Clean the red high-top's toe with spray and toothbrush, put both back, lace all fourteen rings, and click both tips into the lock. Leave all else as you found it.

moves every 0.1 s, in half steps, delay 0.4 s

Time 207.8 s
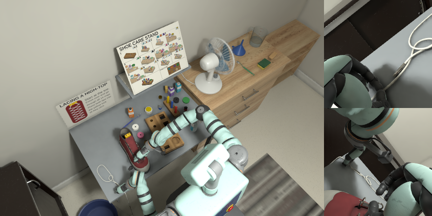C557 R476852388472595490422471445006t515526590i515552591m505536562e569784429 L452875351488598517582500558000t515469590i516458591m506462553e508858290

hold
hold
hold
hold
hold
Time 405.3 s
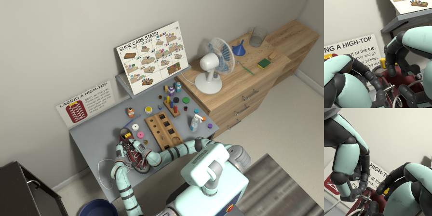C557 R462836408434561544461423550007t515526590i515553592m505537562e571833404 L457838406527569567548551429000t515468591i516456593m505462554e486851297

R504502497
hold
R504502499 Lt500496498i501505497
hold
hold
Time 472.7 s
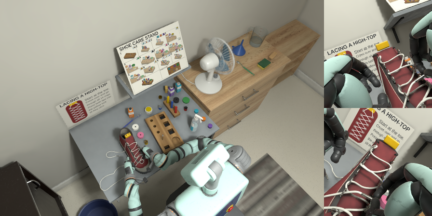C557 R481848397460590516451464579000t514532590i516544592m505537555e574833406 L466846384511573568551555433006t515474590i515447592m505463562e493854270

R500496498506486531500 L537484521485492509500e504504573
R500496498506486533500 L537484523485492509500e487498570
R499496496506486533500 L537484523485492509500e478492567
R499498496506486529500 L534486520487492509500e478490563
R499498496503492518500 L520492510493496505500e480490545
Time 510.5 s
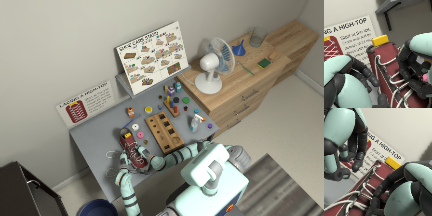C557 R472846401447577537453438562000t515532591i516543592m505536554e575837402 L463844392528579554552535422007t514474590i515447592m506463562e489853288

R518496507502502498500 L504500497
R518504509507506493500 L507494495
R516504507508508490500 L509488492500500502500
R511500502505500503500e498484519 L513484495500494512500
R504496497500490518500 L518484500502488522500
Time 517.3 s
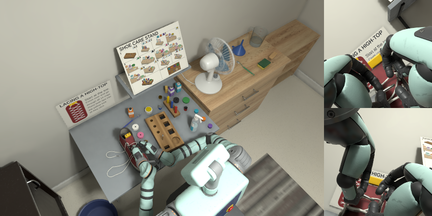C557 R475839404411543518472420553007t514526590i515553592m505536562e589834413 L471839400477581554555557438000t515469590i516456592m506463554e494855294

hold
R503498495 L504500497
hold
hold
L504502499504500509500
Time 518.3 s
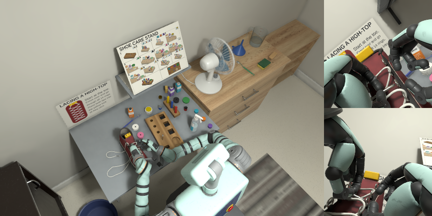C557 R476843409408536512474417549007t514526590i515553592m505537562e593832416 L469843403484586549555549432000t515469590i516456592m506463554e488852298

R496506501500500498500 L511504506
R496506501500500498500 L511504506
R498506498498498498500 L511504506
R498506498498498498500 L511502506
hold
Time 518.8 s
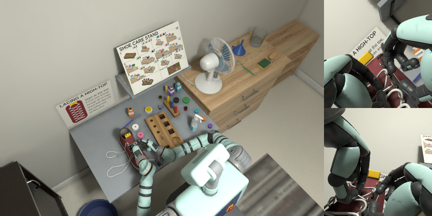C557 R476843409408538510472418551007t514526590i515553592m505537562e593832416 L470843404472580553549559436000t515469590i516456592m506463554e490853296

L504502499
hold
hold
Rt500502500i500497500
Rt500504500i500495500
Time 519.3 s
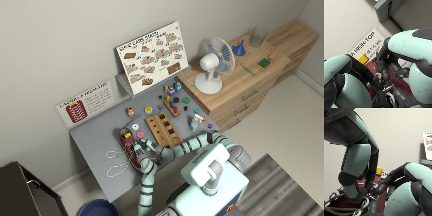C557 R475844409408539509471420552007t514526590i515553592m505537562e592832416 L472844406472580553549559436000t515469590i516456592m506463554e492853298

Rt500504500i500495500
Rt500503500i500494500
Rt500502500i500494499
Rt500503500i501494499
Rt500503500
Rt500504500
Rt500500499i500499499
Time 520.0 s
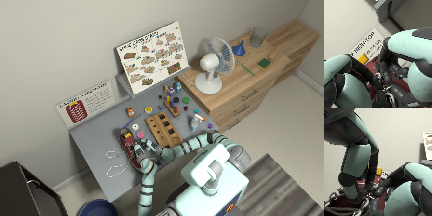C557 R475845409408539509471420552000t515530590i515547592m505537562e592832416 L472844406472580553549559436000t515469590i516456592m506463554e492853298

Rt501502498i501496498m500500498
Rt501503497i501496497m500500497
Ri501495497
Rt500504498m500500497
Rm500500497
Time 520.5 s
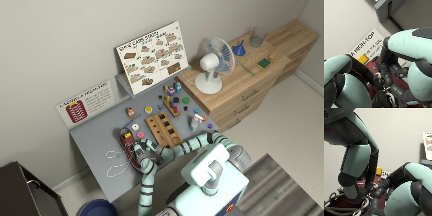C557 R475844409408539509471420552000t514532591i516544592m505537562e592832416 L472844406472580553549559436000t515469590i516456592m506463554e492853298

hold
Rm500500497
hold
R501500496
hold
hold
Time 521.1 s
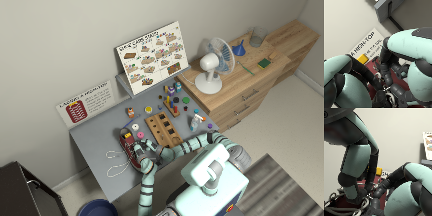C557 R475844409408539509471420552000t515531590i516544592m505537557e592832416 L472844406472580553549559436000t515469590i516457592m506463554e492853298

R501500496 Li500503498
Lt500500499i500498499m500500503
Lt500503500i499492500
Lt500505500i499491500m499500507
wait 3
Rt501503499i501497498 Lm500500501
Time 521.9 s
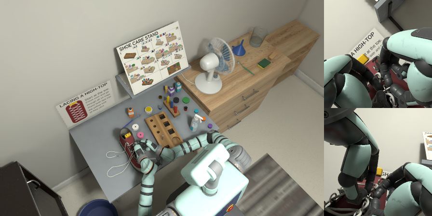C557 R474844409408539509471420552000t514531590i516543592m505537555e592832416 L472844406472580553549559436000t514470590i516454591m506463556e492853298

R504500499503504495500t500502499 L503498495
R509500504508512488500m500500501 L502494489
R513502506510514488500t500502499 L501490484
R511502502508510490500i500497499m500500502e487490505 L500486480
R508500500505506493500 L498486478
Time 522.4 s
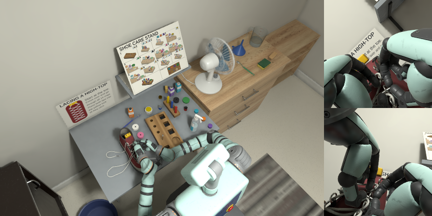C557 R474844409408539509471420552000t515531590i516543592m505537555e592832416 L472844406472580553549559436006t514474590i515447592m505463562e492853298

R509500502503506495500 L496486478
R509500502503504495500 L499488484
hold
hold
hold
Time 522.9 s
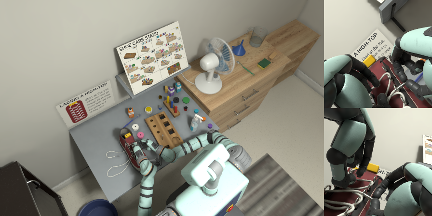C557 R477845411414547520468419549000t515531590i517543592m505537557e592831416 L471841402472580553549559436007t514474590i515447592m505463562e491854295

hold
R506496509
R512494522t501503499i500497498
R516496519
R516498511502502500500m500500499 L504502497
R515500501505506495500
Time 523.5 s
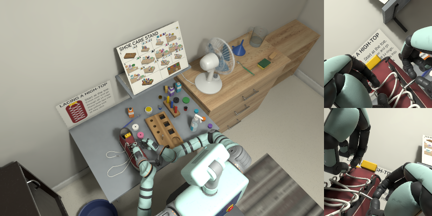C557 R478845412415548522467419549000t514531590i516543592m505537557e593831416 L471839400472580553549559436007t514474590i515447592m505463562e491854295

R513498495508512490500 L502502498502502498500
R509494492510516488500 L506498501506510491500e466486505
R504492491510516488500 L511494502513520481500
R502492491510516488500e468500494 L511492502516522477500
R504492491508518488500e468502492 L511494504516524477500
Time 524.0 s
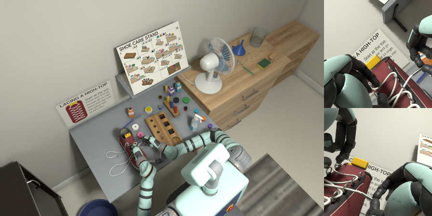C557 R481844416417549525467419548000t515531591i516543592m506537556e596830418 L471839400472580553549559436007t514474590i515447592m505463562e491854294

R504492491508518488500m500500499 L511494506516524477500
R504492491510518488500 L511494506516524477500
R504490491511520486500 L515500513514524477500
R504488491513524483500t501504498i501496497 L516504521514524477500
R504488491513526483500 L515508526516524477500
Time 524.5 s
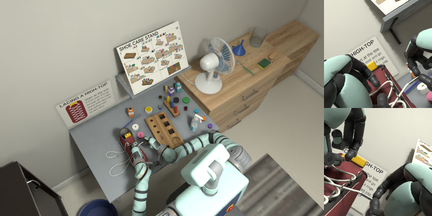C557 R483842416428555542465419547000t515531591i516543592m506537556e593832415 L473837402495577564548558434007t515474590i515447592m505463562e483851290

R504488491513524483500m500501499 L515508524514520479500
R504494491508514490500 L511506512509512486500
hold
R504500497 L506500499500502500500
R504500499500500500500
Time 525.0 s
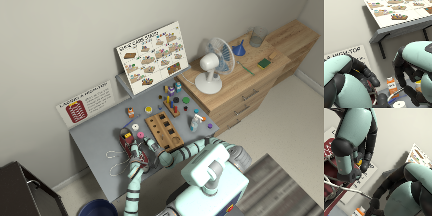C557 R484839415447559561463419546000t515531591i516543592m506537555e586837408 L477837407526564572546557432007t515474590i515447592m505463562e474846288

hold
R502502498
hold
hold
R502502498
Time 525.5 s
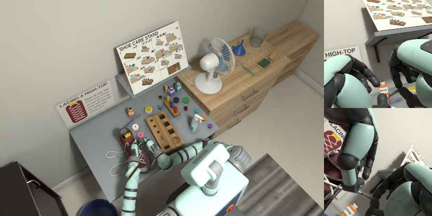C557 R485838414454559566462419545000t515531591i516543592m506538555e583839405 L478837409534560573545557432007t515474590i515447592m505463562e471845288

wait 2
R502500498 L511506506502502500500
L516510511502504498500
L515512513
L512512512
hold
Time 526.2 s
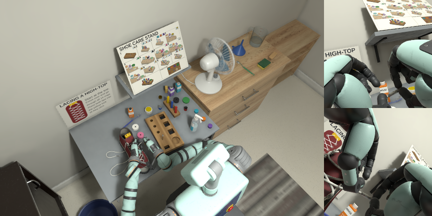C557 R484838414454559566462419545000t515531591i516543592m506538555e583839405 L478837409534560573545557432007t515474590i515447592m505463562e471845288

L506502501
hold
hold
Lt500497500i500503500
Lt500495500i500505500
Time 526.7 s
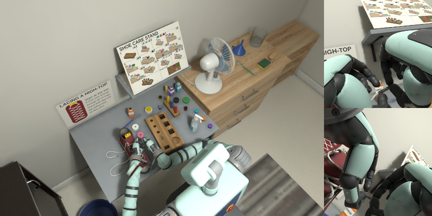C557 R484838414454559566462419545000t515531591i516543592m506538555e583839405 L481840413536559572545557431007t515474590i515447592m505463562e473845291

hold
Li501505500
Lt500498500i501505500
Lt500498501i501505500
Lt500497500i500504499
Lt500496500
Lt500499499
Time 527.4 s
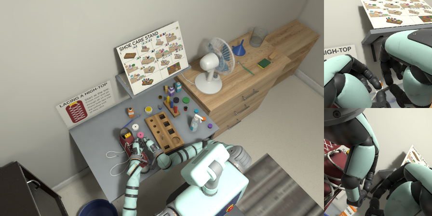C557 R484838414454559566462419545000t515531591i516543592m506538555e583839405 L481840413536559572545557431000t515470590i516453592m505463562e473845291

Lt501497498i501504498m500500498
Lm500500497
Lt501496498i501505498
Lm500500497
hold
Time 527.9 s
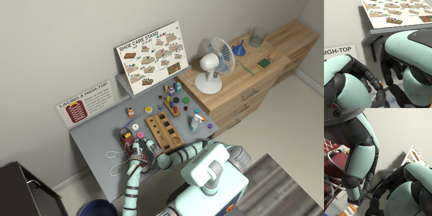C557 R484838414454559566462419545000t515531591i516543592m506538555e583839405 L481840413536559572545557431000t514468591i516455592m505463562e473845291

Lm500500497
Rt500503499i501497498
Rt500501499i500499499
Rt500499500i500501500 Lm500500498
Rt500498500
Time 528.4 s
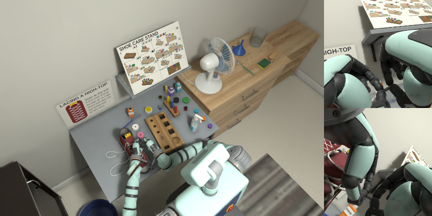C557 R484838414454559566462419545000t515531591i516543592m506538555e583839405 L480840413536559572545557431000t515468591i516456592m505463558e473845291

Rt500497500i500502500
Rt500496500i499506500m500500501
Rt500494500i499509500m500499504
Rt500497500m500500505
Rt500499500i499504500m500500505
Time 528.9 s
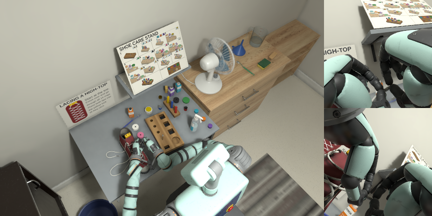C557 R484838414454559566462419545000t515530591i516544592m506538554e583839405 L481840413536559572545557431000t515469591i516456592m505463555e473845291

Rm500500504
R506502499 L506500497
R522504506498500498500e508488521 L506498497500500498500
R540504517493498497500m500500501e526488530 L504496497501500494500
R550504529483498495500e543488532 L504490499500500488500
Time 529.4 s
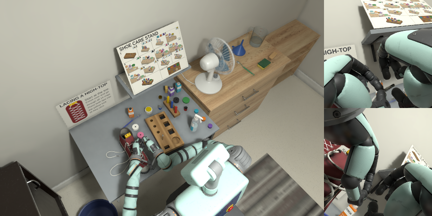C557 R484838414454559566462419545007t515526590i515553592m506537560e583839405 L481840413536559572545557431000t515469591i516456592m505463555e473845291

R553502532472498491500e545486530 L506482499498500480500
R540500508465496488500e526490517 L508470500497500474500
R524498479465496488500 L509462502496500470500
R516498466467496488500 L508458500496498468500
R512498465467496488500 L508456500496498468500
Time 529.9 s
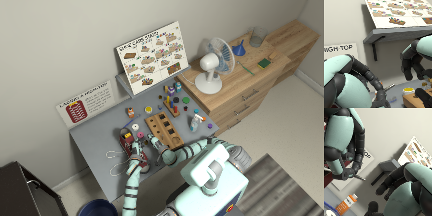C557 R493839419455567559459426553007t515526590i515553592m506537562e590838409 L480838413540556572549554431000t515469591i516456592m505463555e473845291

R514498465465496488500e479506488 L509456502496500468500
R514498467466496490500 L509456504496500468500
R514500467467496488500 L511456504496500468500
R514498465467496488500 L511456502498498468500
R514500465465496488500 L510456500498498468500
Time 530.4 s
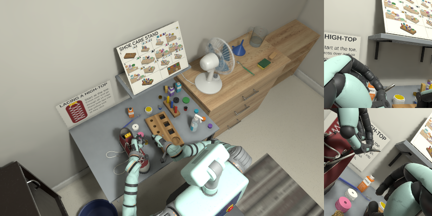C557 R499839413462587531449452572007t515526590i515553592m506537562e594841406 L482826414554545571563534430000t515469591i516456592m505463555e473845295

R512500467467496490500e474498491 L509454502496500470500
R510500478480498494500e483488509 L501450504500496478500
R506500491493500495500 L493444505503492483500
L491442506503492485500
R501500496500500500500 L489440504506492487500
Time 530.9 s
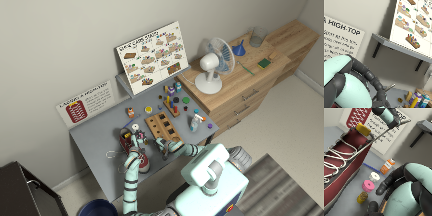C557 R503839403471596499443483580007t515526590i515553592m506537562e589847396 L484813415565529570571511430000t515469591i516456592m505463555e474844302

L489438504506490489500
L489440504504490489500
L489440504504492487500
L489438504506492487500
L489438506506490487500
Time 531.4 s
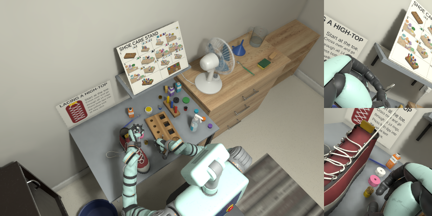C557 R503838402473596493442490581007t515526590i515553592m506537562e587847394 L480797417564516575576501435000t515469591i516456592m505463555e473841310

L489440504504490487500
L487442494506492489500
L482444483509494492500
L481444477507494495500
L481444475509492494500
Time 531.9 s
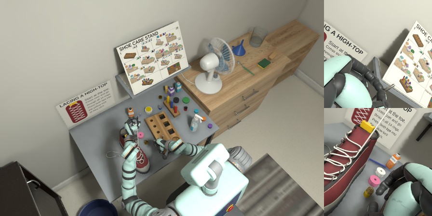C557 R503838402473596493442490581007t515526590i515553592m506537562e587847394 L476779419558505581581493442000t515469591i516456592m505463555e473835321

L481446475509492494500
L481446475509494494500
L481444475509494494500
L481444475509494492500
L481444475509494492500
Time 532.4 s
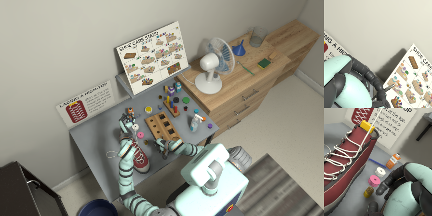C557 R503838402473596493442490581007t515526590i515553592m506537562e587847394 L470764415552495585584491447000t515469591i516456592m505463555e470829326

L481444475509494494500
L481446475509494494500
L481446475509494494500
L481444475509494494500
L483444475509494494500
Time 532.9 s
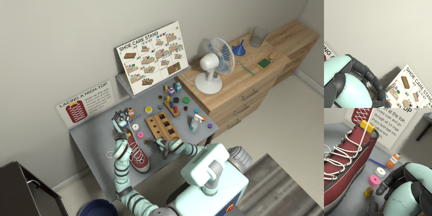C557 R503838402473596493442490581007t515526590i515553592m506537562e587847394 L463748409547485587587489451000t515469591i516456592m505463555e466821329

L483444475509494492500
L481444475509494492500t500497498
L481444475507494495500t499497498i500503497
L483448475507494495500
L493468483506496497500t500496498m500500501
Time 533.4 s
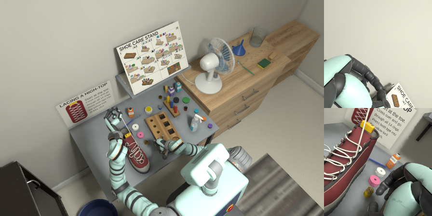C557 R503838402473596493442490581007t515526590i515553592m506537562e587847394 L456732403541475588589488455000t515469591i516456592m505463555e462812332

Li501504498
Lt500497498
Lt500498499i501503499
Lm500500501
hold
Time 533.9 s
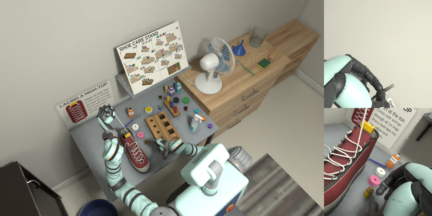C557 R503838402473596493442490581007t515526590i515553592m506537562e587847394 L451720398536468588590487459000t514468590i516456592m505463555e458803334

L505498495i500503498m500500501
R505500495
hold
hold
hold
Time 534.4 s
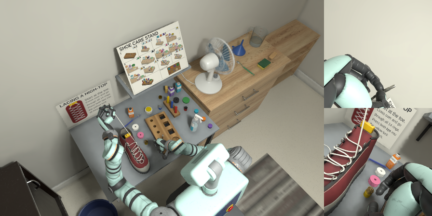C557 R503838402473596493442490581007t515526590i515553592m506537562e587847394 L451720398535468588590487459000t514469590i516456592m505463556e459803334

hold
L494506481492502514500
L483514467487506527500
L480518459485508529500
L477518458484508532500
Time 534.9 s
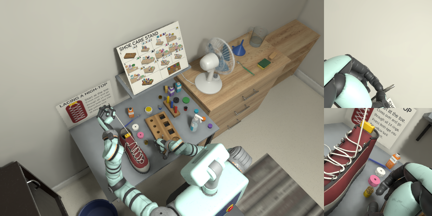C557 R503838402473596493442490581007t515526590i515553592m506537562e587847394 L451720398535468588590487459000t514469591i516456592m505463556e458803334

L480518459482508532500
L478520461484508532500
L464534460484508532500
L449550457484508532500
L440558455484508532500e498524468
